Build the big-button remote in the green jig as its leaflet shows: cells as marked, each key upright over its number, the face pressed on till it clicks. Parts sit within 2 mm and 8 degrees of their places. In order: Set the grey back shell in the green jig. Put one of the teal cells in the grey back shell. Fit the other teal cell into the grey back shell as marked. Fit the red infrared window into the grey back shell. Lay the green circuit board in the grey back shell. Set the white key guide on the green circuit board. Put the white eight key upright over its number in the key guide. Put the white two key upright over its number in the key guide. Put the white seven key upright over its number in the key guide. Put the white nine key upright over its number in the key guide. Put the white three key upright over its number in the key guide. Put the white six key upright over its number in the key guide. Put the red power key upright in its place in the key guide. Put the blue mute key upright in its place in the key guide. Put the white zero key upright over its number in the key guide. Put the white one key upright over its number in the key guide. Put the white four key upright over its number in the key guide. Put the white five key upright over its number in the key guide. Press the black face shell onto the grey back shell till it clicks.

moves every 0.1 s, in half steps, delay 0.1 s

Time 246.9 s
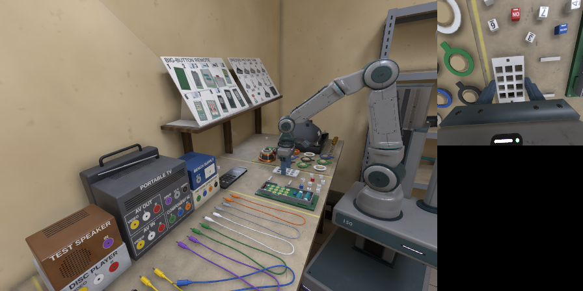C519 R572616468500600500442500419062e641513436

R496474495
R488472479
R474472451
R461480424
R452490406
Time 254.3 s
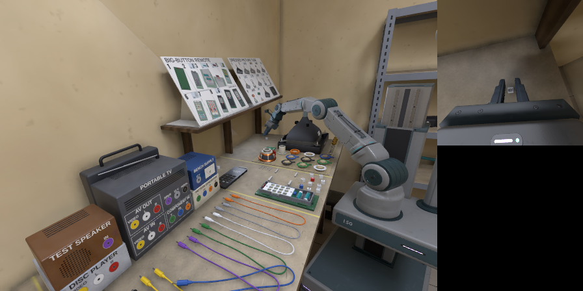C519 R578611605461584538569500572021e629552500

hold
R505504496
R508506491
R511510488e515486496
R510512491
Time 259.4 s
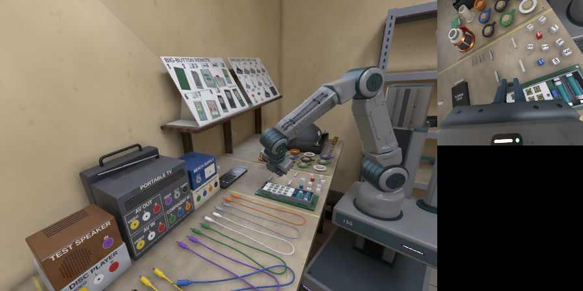C519 R555603435527582550570519431014e615519424

R497512455479476479500
R499506482491490490500
R498502494497496497500
hold
hold
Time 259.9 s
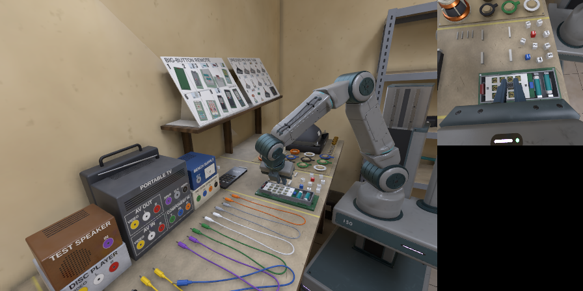C519 R554606427532584545581500442014e612521424

hold
hold
R500506500
R499512498
R498518499
R498520499
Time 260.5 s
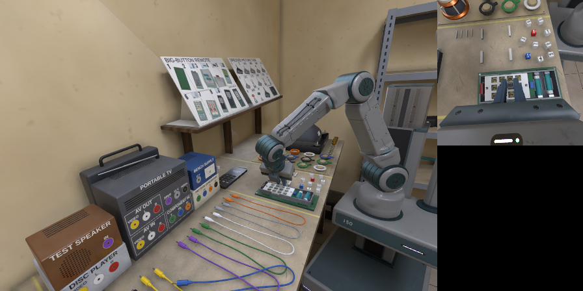C519 R554608427532584545581501442014e611521424

R500520500
R500516500
R500510500
hold
hold
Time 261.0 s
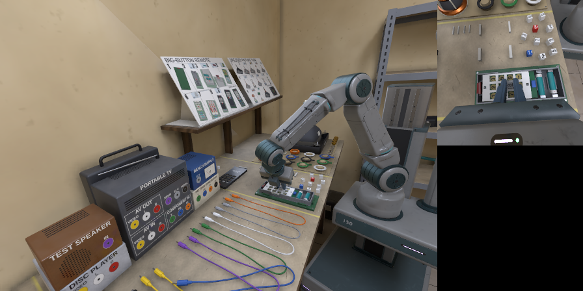C519 R554611426532584545581501442014e610522424

R500502500500500500505
hold
hold
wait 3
R500492500
R498484501
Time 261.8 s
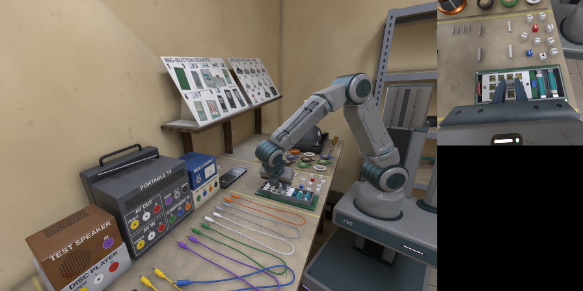C519 R554611426532584545581501442019e610522424

R492480509500496500500
R483478520499490498500
R465472539499482498500
R448464557499472496503e493504521
R430464574501462496500e487508527
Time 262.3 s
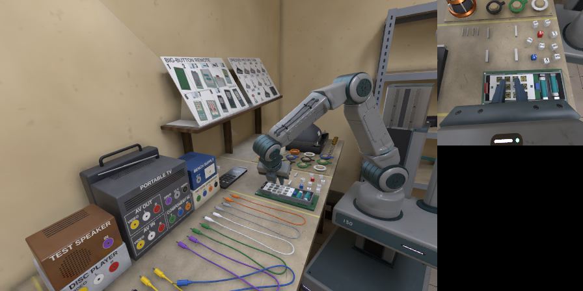C519 R549605432528584547586500449019e610522426

R422472585503456495500
R420484590507452496500
R419494594510452497500
R417502595512454499500
R417506595513458501500
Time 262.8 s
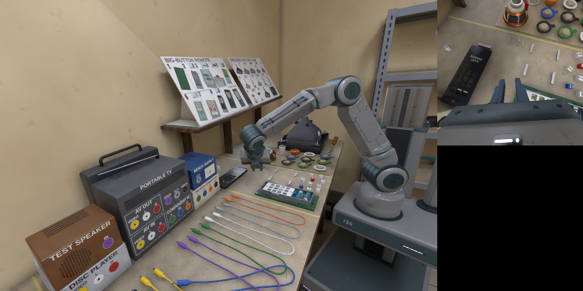C519 R530600453512580558599497484022e605525432

R418508592515460502500
R418510590515464502500
R418512590515466502500e467528530
R416516591514468504500e466530535
R420524590512470505500e465534537
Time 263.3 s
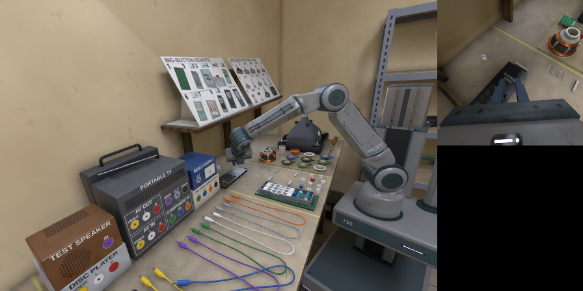C519 R510602477492572569599496515022e597531439

R422532585508474506500e463538538
R429538579504478505500
R436538566502482506500
R452532549499486504500
R469524530499492504500
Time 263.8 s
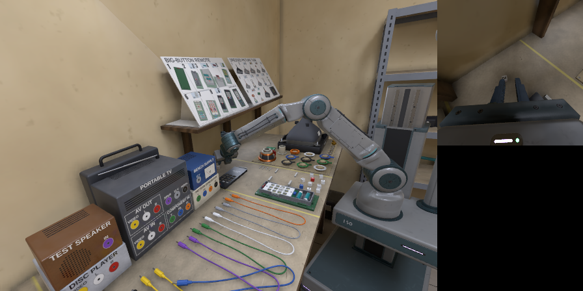C519 R493610496477568569594498533022e588541447

R487510514
R494504502501498502500
hold
hold
R500506500
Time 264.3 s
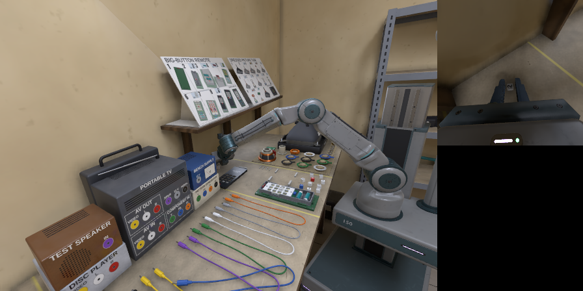C519 R490612499474568568593500536022e587542448

R499510502500502500500
R499516502
R498514501
R499508498
hold
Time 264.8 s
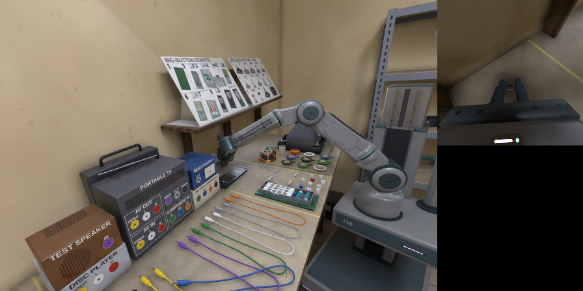C519 R490615500474568569594500535022e586544448

hold
R500500500
hold
R500500500500502500491
hold
hold
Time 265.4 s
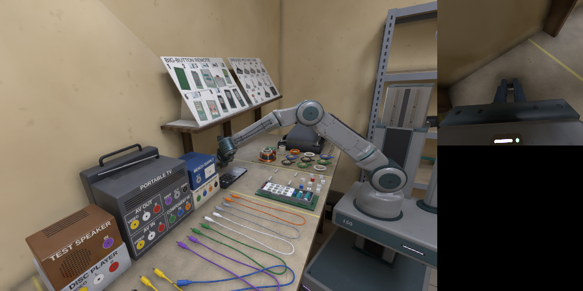C519 R490615499475568569594500534014e586544448

hold
R500496500
R500488500
R503482497
R510480491500502500500
R525476478501508498500
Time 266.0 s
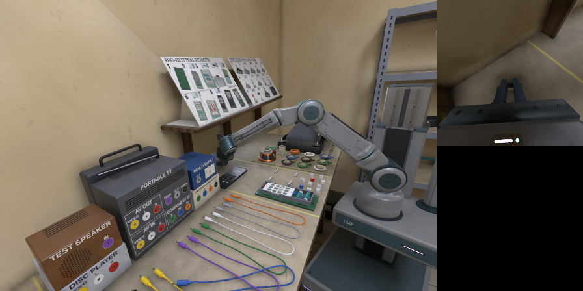C519 R490612499475568569594500534014e587542448

R541468463501516498500
R555460447503520497500
R565456436503524495500
R573460427502526493500e526468466
R576466424502528491500
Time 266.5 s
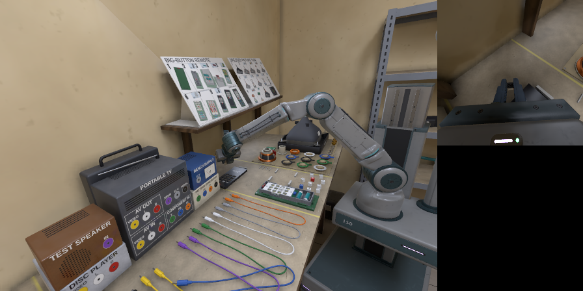C519 R504603485489568573598497518014e593535439

R577474420501528489500
R576482416503528489500
R575488414503530489500
R575490414502534491500
R575494412503538495500
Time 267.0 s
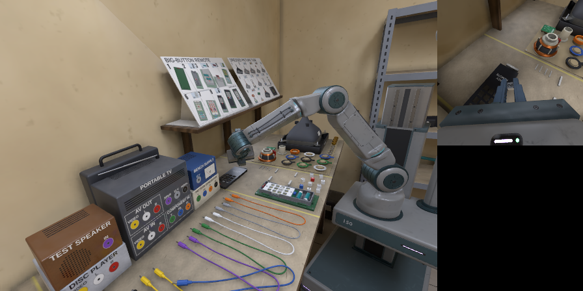C519 R522598464513566574599489493014e597530430

R574500410504542501500
R572510409505546505500e494502473
R568522410505548509500e493504477
R563532415503546512500
R555540422499542513500
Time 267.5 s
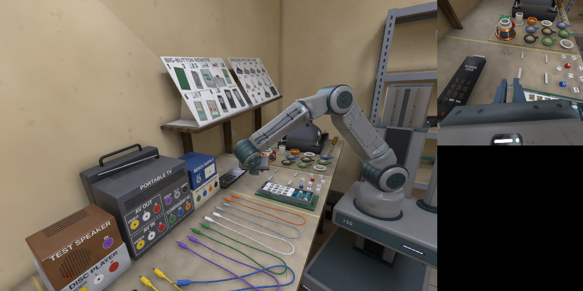C519 R539602442535565567590495457014e597530423

R543536440499534511500
R528528459498524509500
R517516479499512504500
R506508492
R501502498500502500500
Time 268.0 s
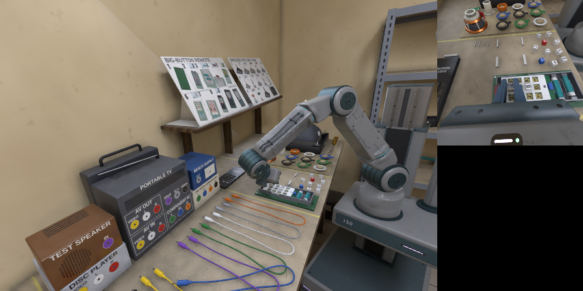C519 R546608433542568560581501442014e597530421

hold
hold
R498506501
R496512499
R498516499
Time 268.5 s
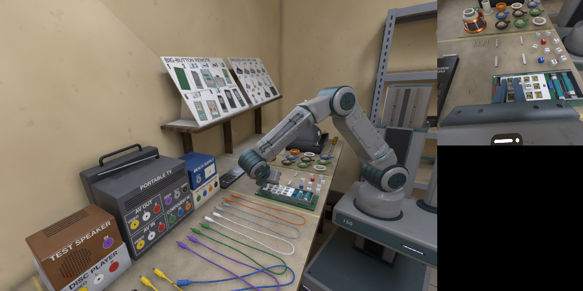C519 R545609433543568560581501441014e596531420

R499514498
R500508500
hold
hold
hold
R500500500500500500505
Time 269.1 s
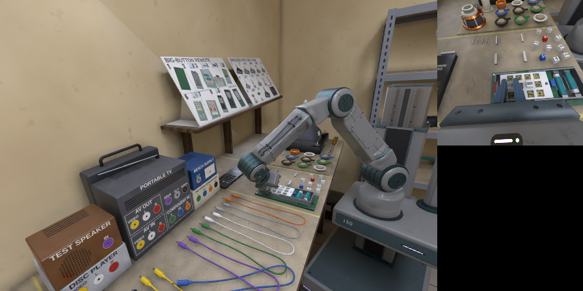C519 R545611433543568560581501441014e595531420

hold
hold
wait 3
R500492500
R502482499
R508476498498504507500
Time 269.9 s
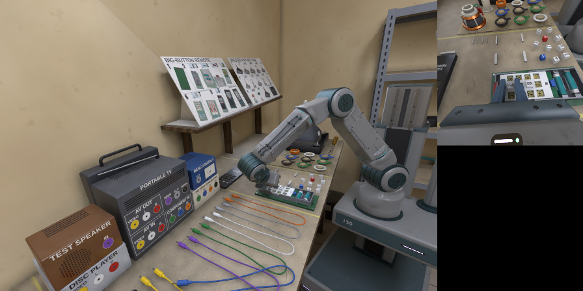C519 R545610433543568560581501441019e596531420

R515474496498512515500
R535472492495528533500
R554468486492542546503
R566466483489552555500
R563468482486554554500
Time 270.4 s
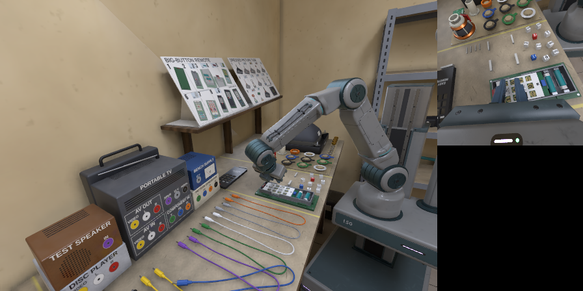C519 R553603430536580548565516426022e614520422

R550476486487544541500
R535482490491532527500
R515492494495516512500
R506496498
hold
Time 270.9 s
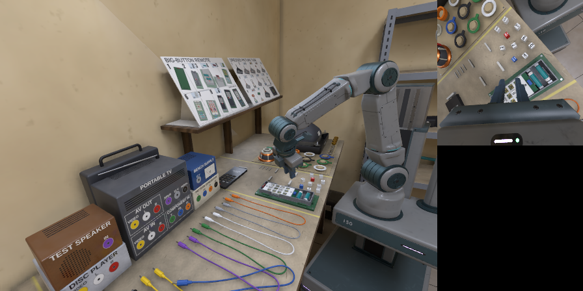C519 R563598428524591533536524410022e630514424

R500500500500500500500
hold
hold
B496500500
B486500500
B470500500
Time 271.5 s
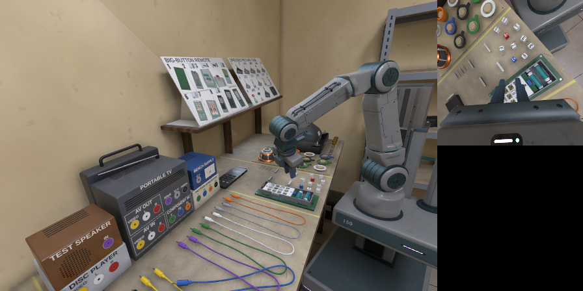C519 R564598429524591533535524410022e631514425

B454500500
B443500500
B438500500
B438500500
B443500500
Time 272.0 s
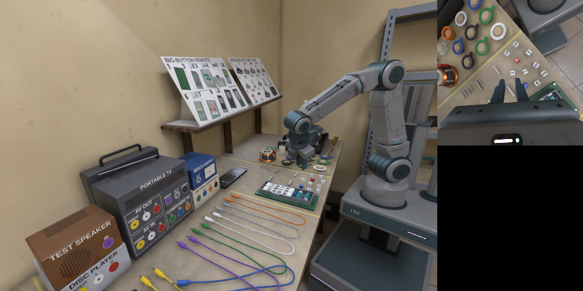C519 R584598447524591533535524410022e651514442

B453500500
B467500500
B483500500
hold
hold
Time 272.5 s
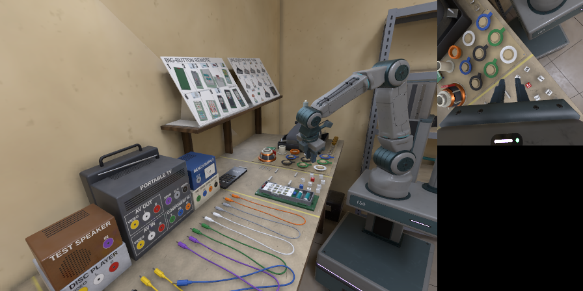C519 R596598456524591533535524409022e662514452

hold
hold
hold
R498504492494494502500
R493510481486486502500
R488518466476474505500
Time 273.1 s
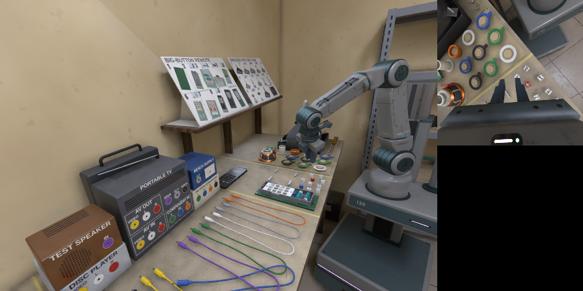C519 R595599455522592531538522410022e663514452

R483526455469464509500
R483530449464456512500
R483534447465454514500
R483538449469456515500
R484542452473462514500
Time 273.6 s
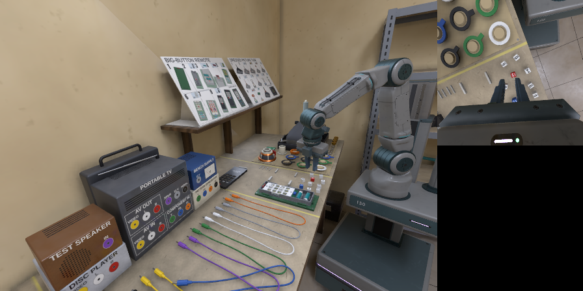C519 R591606443507599511565504424022e666513453

R489536470482476509500
R494526485489488505500
R499514496
hold
hold
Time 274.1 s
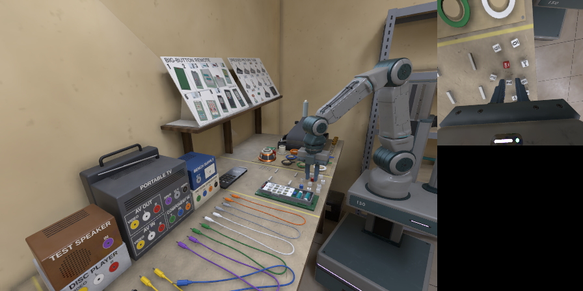C519 R589613438500600500576500435022e665513453

hold
R497502497500502500500
R493506496
R490512495500504500500
R491514496
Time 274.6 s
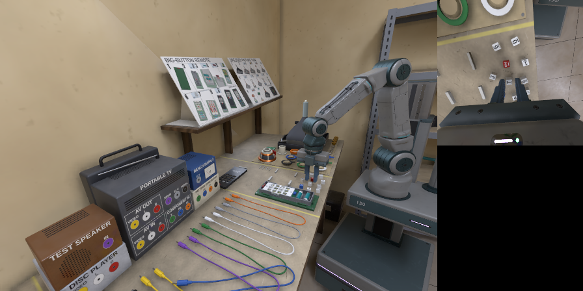C519 R588614438500600500575500434022e664514453

R495514497
R498512499500502500500
R500508500
R500504500
hold
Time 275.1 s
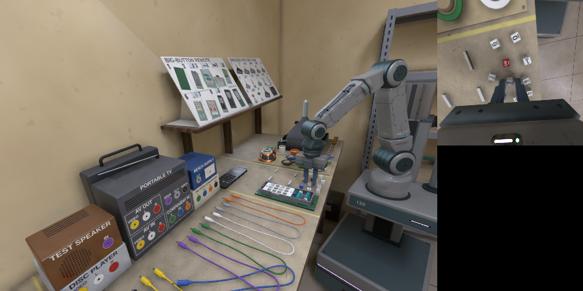C519 R587617437500600500574500433022e661514453

hold
R500500500500500500491
hold
R500500500500500500497
hold
R500496500
R500490500500500500496
R500484500500500500509
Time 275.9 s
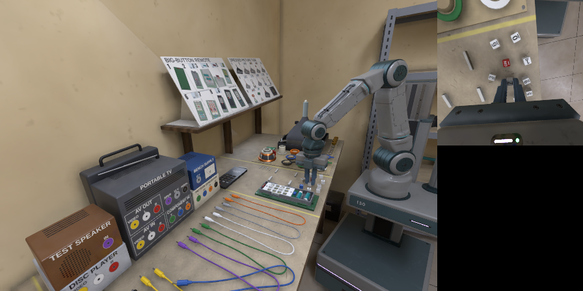C519 R587616437500600500574500433013e662514453

R500478500
R498472501
R498470499
R483470492500498500500
R464468483500496500500
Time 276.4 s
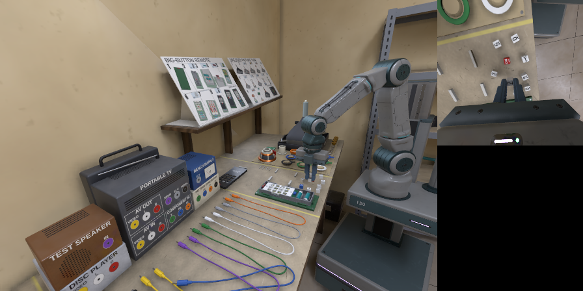C519 R587610437500600500574500433014e664514453

R438474472500494500500
R416484462500492500500
R402496455500492500500
R397500455501492502500
R404502457501492502500
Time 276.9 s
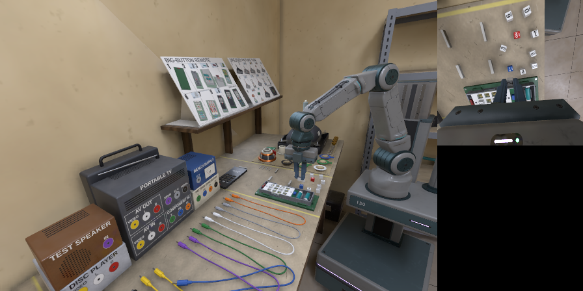C519 R568605429501600500578500437014e646520450

R411504459501492502500
R429506468
R453510480501496502500
R476508490
R490504495
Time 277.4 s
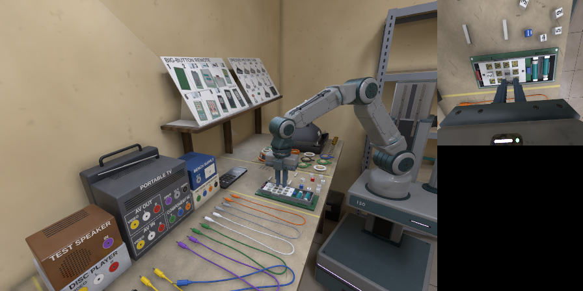C519 R551607421500600501581501441014e632528447

R498500499498500501500
hold
hold
R500506500
R501510502
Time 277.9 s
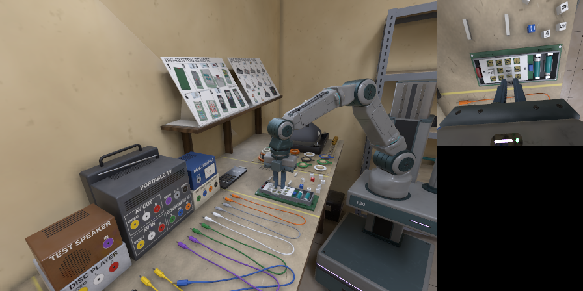C519 R550607421499600500581501441014e632529447

R499518502502498499500
R499520502
R500520500
R500512500
R500506500
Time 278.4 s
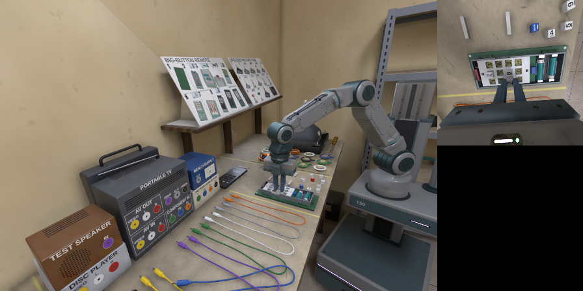C519 R550611421500600501581501442014e631530447

hold
hold
hold
R500500500499500498510
R500498500499500498505
R500500500500500500500
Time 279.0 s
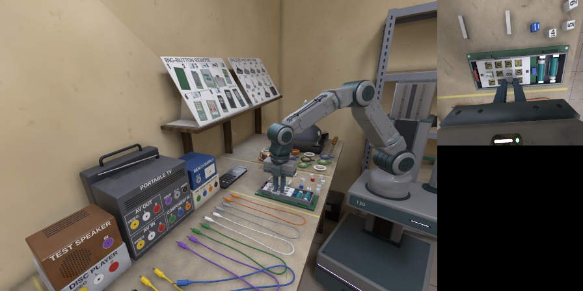C519 R550612421500600501581500442024e630530447

hold
hold
hold
R500492500
R502484499
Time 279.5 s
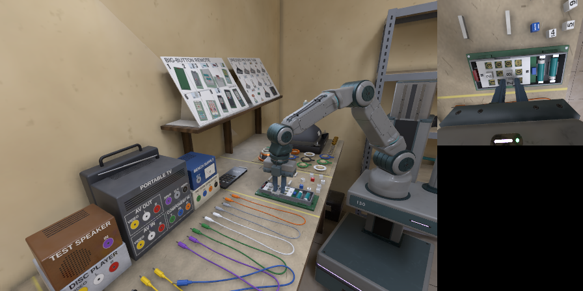C519 R550612421500600501581501442019e630530447

R509480502
R520484505500496500500
R549488513500490500500
R578492519500484500503
R603496525500482500500
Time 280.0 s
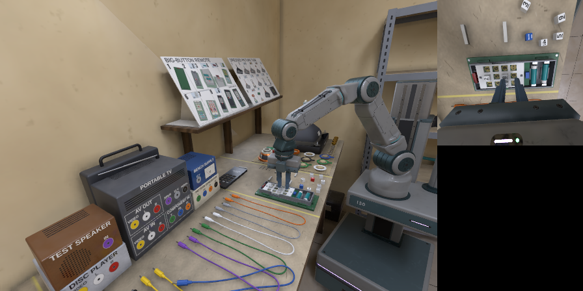C519 R559608423500600501585501447020e639524449

R612500528499480498500
R617500529499478498500
R617500529499478498500
R608506527500480500500
R595514525500482500500
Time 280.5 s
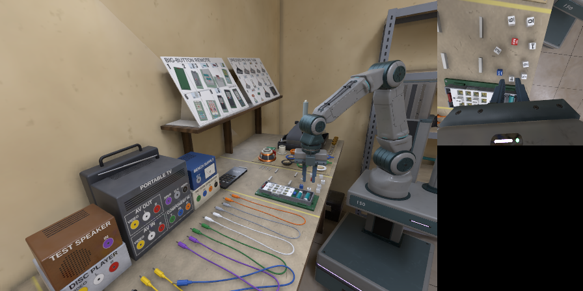C519 R587609430500600500593500463022e664514452

R565522517499486498500
R536524508
R511518503
hold
hold
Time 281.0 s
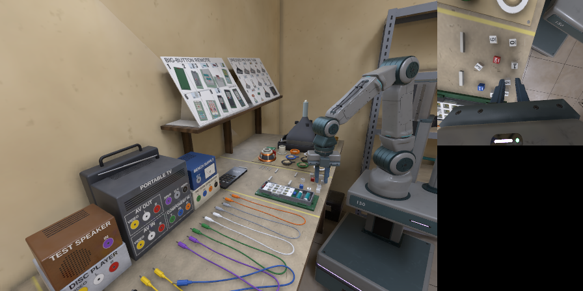C519 R596613432500600500595500469022e670512452

hold
R495502497
R491506496500502500500
R488512495
R490514495501502502500
R495514495
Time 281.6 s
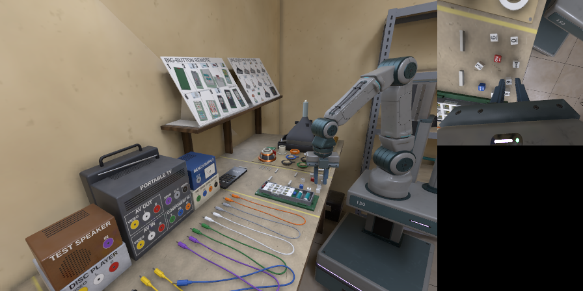C519 R594614431501600500595500468022e667513452

R498514499
hold
hold
R500500500
hold
hold
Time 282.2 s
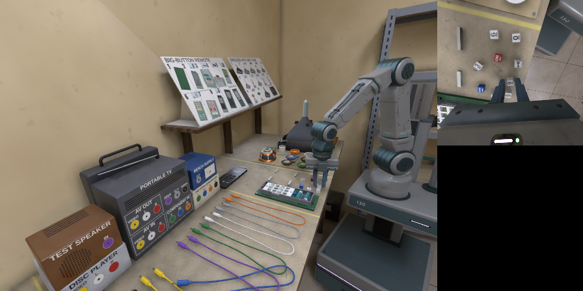C519 R593617431500600500595500468022e666513452

R500500500500500500490
hold
hold
hold
R500496500
R500490500
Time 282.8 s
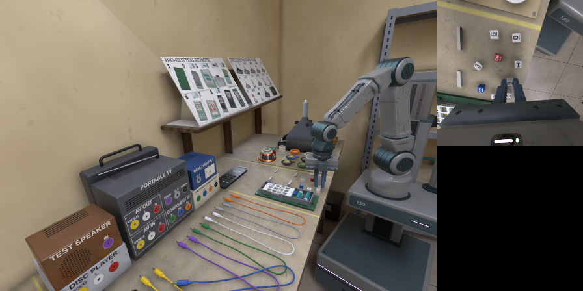C519 R593617431500600500595500468014e666513452

R500484500
R500478500
R500474500
R498472499
R483470499500504500500
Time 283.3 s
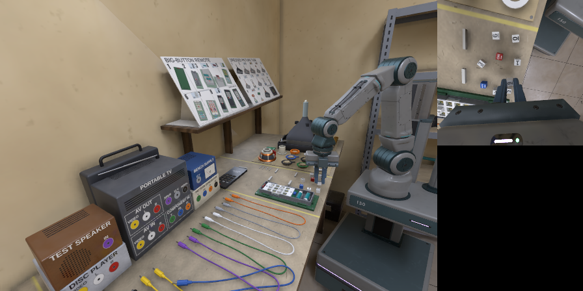C519 R593611431500600500595500468014e669513452

R462468498500510500500
R435472498500514500500
R411484494500518500500
R394494493500522500500e406528506
R390500494500524500500
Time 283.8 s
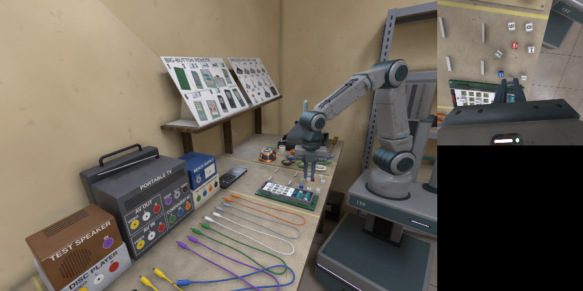C519 R576606430500600500590500456014e656516452

R397502496500522500500
R407510495500520500500
R428516496501516502500
R456520498501510502500
R480516497
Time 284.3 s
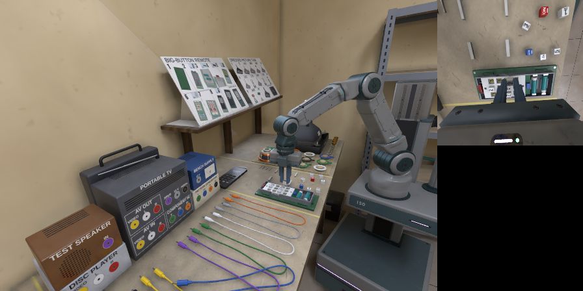C519 R556608429500600501582500442014e637525451

hold
hold
hold
hold
R501506502
R501510502
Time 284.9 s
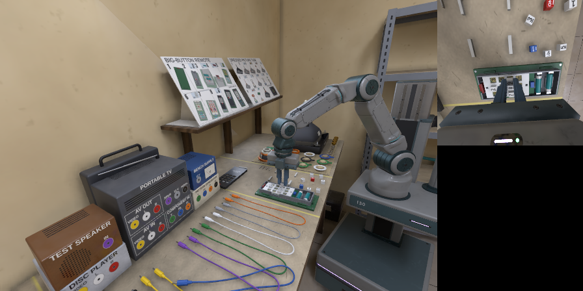C519 R555609429500600501582501442014e637525451

R501514502
R502512499
R502508499
R500504500
hold
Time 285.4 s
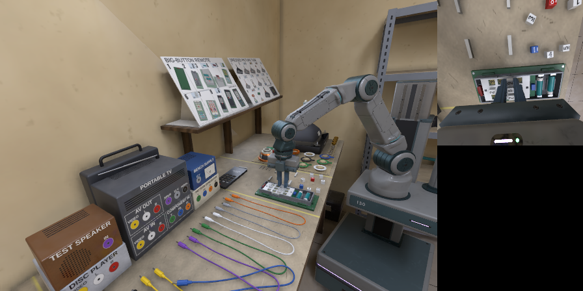C519 R556612429500600501582501442014e636525451

hold
hold
R500500500500502500505
hold
hold
hold
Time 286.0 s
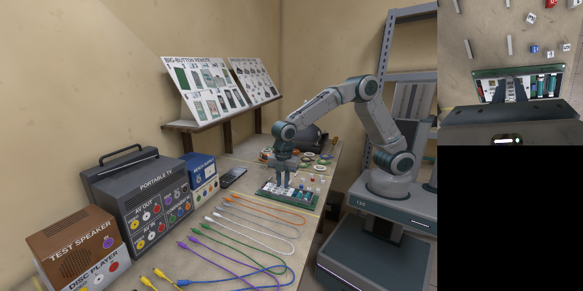C519 R556612430500600501581501441019e636525451

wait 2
R500492500
R500484500
R507480504500502500500
R517484510500508500500
R541488526500522500500
R564492540500534500503
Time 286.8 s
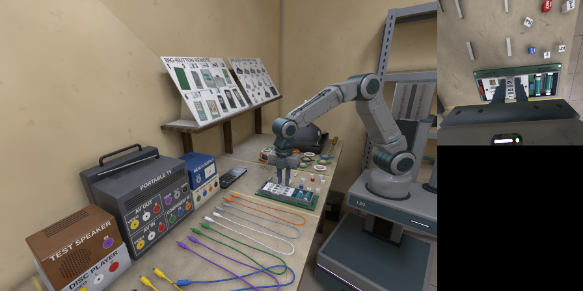C519 R558609431500600501579501439019e640523452

R584496553500544500500
R593500556500548500500
R591508557500546500500
R581514550499542498500
R555522532499528498500
